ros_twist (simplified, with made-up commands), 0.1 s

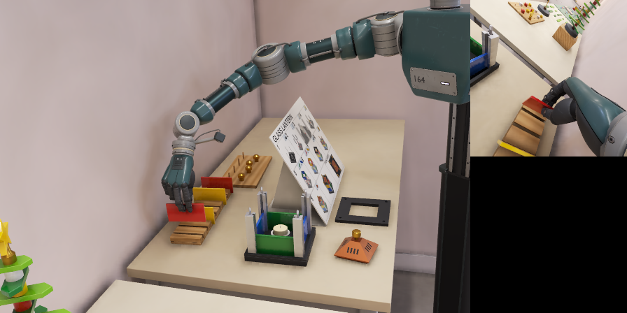R 663 -321 111, 0 1 -100, 70 71 1, 2, tips 16 37 124, 25 54 126, 7 55 126, -10 43 56, -22 41 51. Base. Camera 1125 810 714, -45 -82 -36, -85 51 -9

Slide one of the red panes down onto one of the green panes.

twist: {linear: {x: 0.002, y: 0.005, z: 0.001}, angular: {x: 0.00, y: 0.00, z: 0.00}}
gripper: {position: 0.000}
thumb: {thumb_x: 0.000, thumb_y: 0.000, thumb_z: 0.000}
index: {index_x: 0.000, index_y: 0.000, index_z: 0.000}
middle: {middle_x: 0.000, middle_y: 0.000, middle_z: 0.000}
ring: {ring_x: 0.000, ring_y: 0.000, ring_z: 0.000}
little: {little_x: 0.000, little_y: 0.000, little_z: 0.000}
cmd_vel: {linear: {x: 0.025, y: 0.145}, angular: {z: 0.00}}
